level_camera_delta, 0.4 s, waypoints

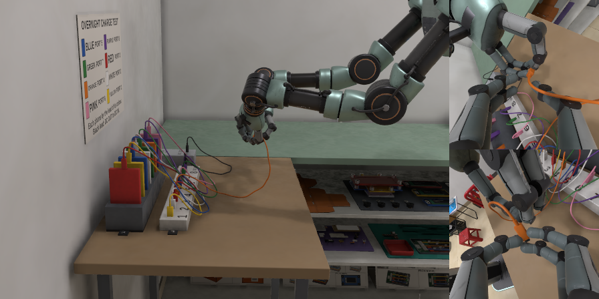R 102 394 1472, -13 70 -70, -81 34 48, 0, tips 0 -11 129, 12 12 131, -12 2 128. L 77 364 1450, -4 68 73, 53 63 -57, 21, tips 0 20 146, 12 -18 147, -12 -18 147. Base. Camera 1398, 0 27 96, 100 -1 0

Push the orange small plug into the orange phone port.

R499500500500500500499t500504498i500490494m500500501 L513504503501491501489t500494500i500506500m500505500 B500500500
